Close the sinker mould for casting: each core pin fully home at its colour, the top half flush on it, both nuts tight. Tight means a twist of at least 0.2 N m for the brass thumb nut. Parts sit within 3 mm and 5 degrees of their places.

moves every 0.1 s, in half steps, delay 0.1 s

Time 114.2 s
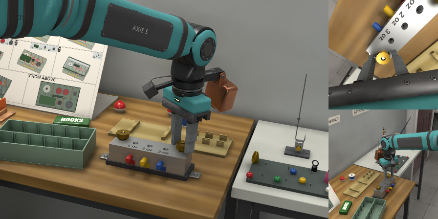C522 R519629512500600500427500568037

R498498500500346500500
R500498498502346500500
R500498498502344500500
R500498498500344500500
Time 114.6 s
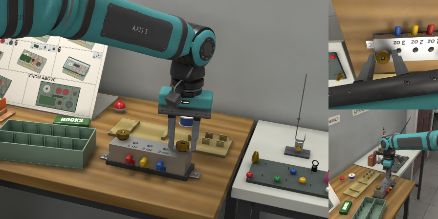C522 R519629512500600500400500492037

R498498500500344500500
R498498500500346500500
R498498500500346500500
R498498498500352500500
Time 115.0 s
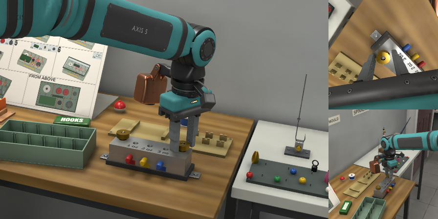C522 R519629512500600500431500428037

R498498498500362500500
R498498498498386500500
R500496498498416500500
R500496500498448500486
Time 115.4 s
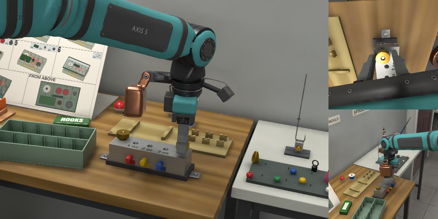C522 R519629512500600500500500400037

R500498500500474500500
R498498500
hold
R498498500500520500500
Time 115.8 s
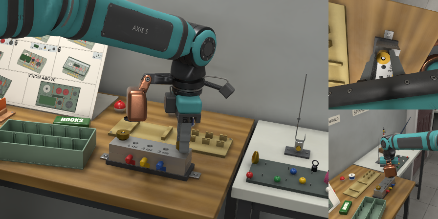C522 R519629512500600500511500401028

R498498498500558500495
R498498498500598500500
R498498498500628500500
R498498500500644500500
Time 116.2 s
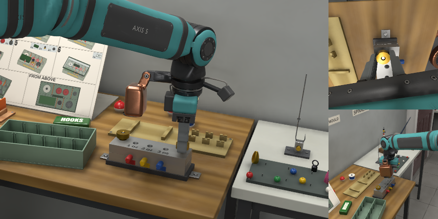C522 R519629512500600500480500402028

R498498500500652500500
R498498500500654500500
R498498500500654500500
R498498500500656500500
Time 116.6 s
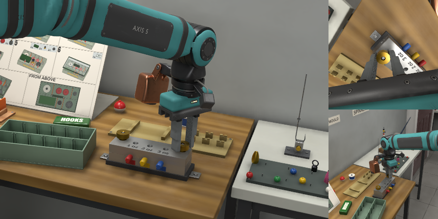C522 R519629512500600500411500455028

R498498500500656500500
R498498498500656500500
R498498498500656500500
R498498498500656500500
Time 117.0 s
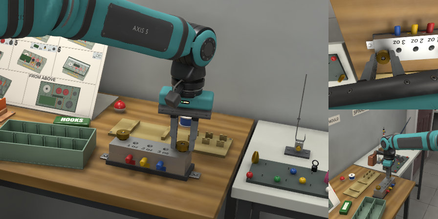C522 R519629512500600500407500536028

R498498500500656500500
R498498500500656500500
R498498500500656500500
R498498500500656500500
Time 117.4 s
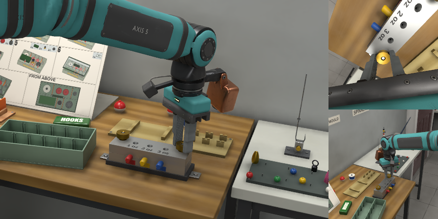C522 R519629512500600500464500593028

R498498498500656500500
R498498498500654500500
R498498498500640500500
R498498498500618500500
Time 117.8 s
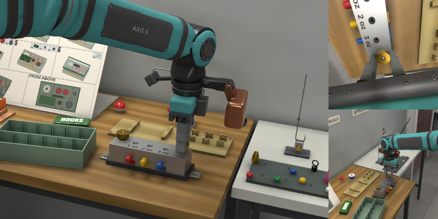C522 R519629512500600500544500590028

R498498498500582500500
hold
R498498500500520500500
hold
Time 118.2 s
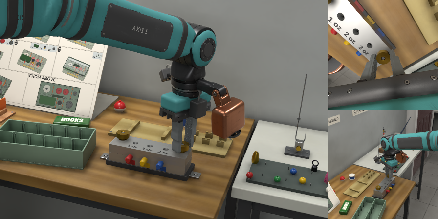C522 R519629512500600500572500569028

hold
hold
R498498498500522500500
R498498498500544500500
R498498498500566500500
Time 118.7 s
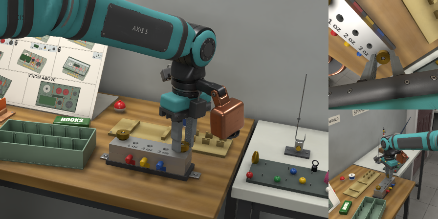C522 R519629512500600500576500565028

R498498498500578500500
R498498498500584500500
R498498498500586500500
R498498498500576500500
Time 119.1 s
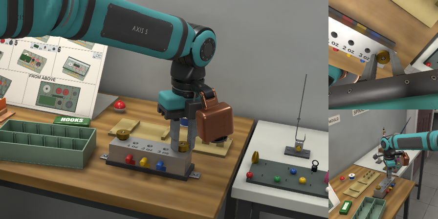C522 R519629512500600500595500531028

R498498498500564500500
R498498500500544500500
hold
hold
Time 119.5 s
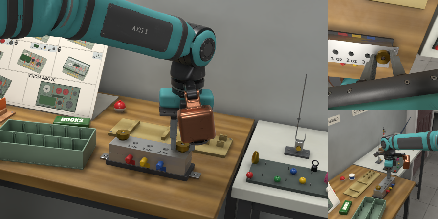C522 R519629512500600500600500501029

hold
hold
hold
hold
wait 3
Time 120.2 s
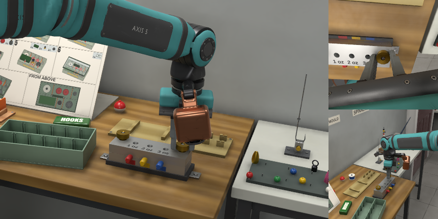C522 R519629512500600500600500498029

R496500499500502500516
hold
hold
hold
R500488498
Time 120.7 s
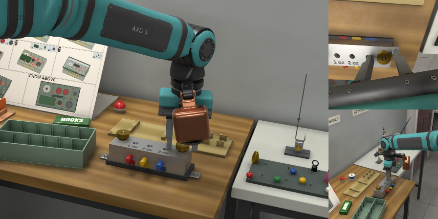C522 R519630512500600500600500497045

R500472498
R497444495505500497500
R493416491510500492500
R487400483519500483500
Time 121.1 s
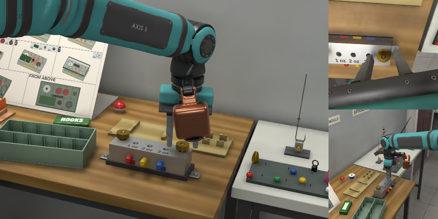C522 R519625512501600501600499497045

R482400477526500476500
R477408472534500469500
R475418469538500466500
R477430472536500468500
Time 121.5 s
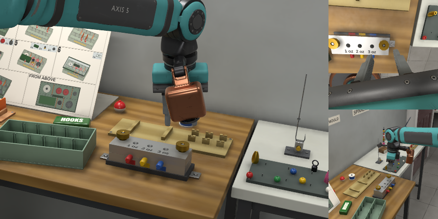C522 R516611508513598514599487496045

R480442474531500473500
R485458481524500480500
hold
hold
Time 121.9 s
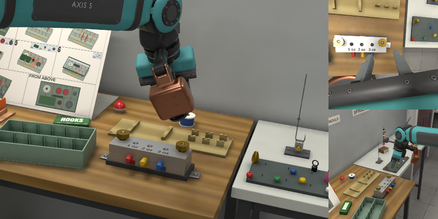C522 R513602505527592530596474493045

hold
hold
hold
hold
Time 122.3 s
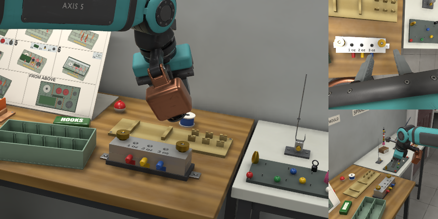C522 R513601505528591531596473493045

hold
hold
hold
hold
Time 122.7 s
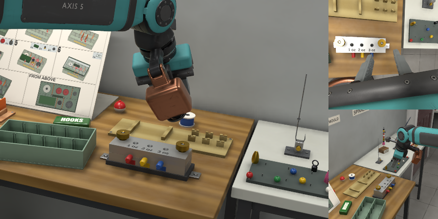C522 R513601505528591531596473493045

hold
hold
hold
hold
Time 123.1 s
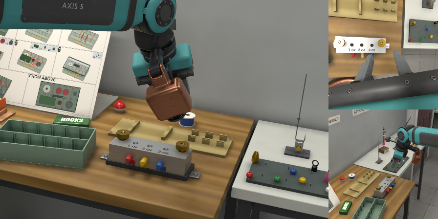C522 R513601505528591531596473493045

done
